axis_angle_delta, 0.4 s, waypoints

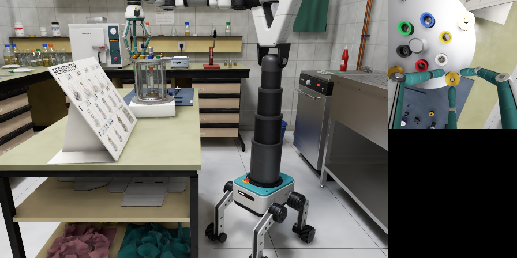R 558 -340 1083, 0 0 -100, 62 -79 0, 36, tips 0 -24 199, 21 12 200, -21 12 200. Base. Camera 1223 870 1157, -61 -74 -30, -77 64 0

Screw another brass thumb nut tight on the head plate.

position: 0.0 0.0 0.0; rotation: 0.00 0.00 1.00 51.6; gripper: 3.5; thumb: 0.0 0.0 0.0; index: 0.0 0.0 0.0; middle: 0.1 0.1 0.0
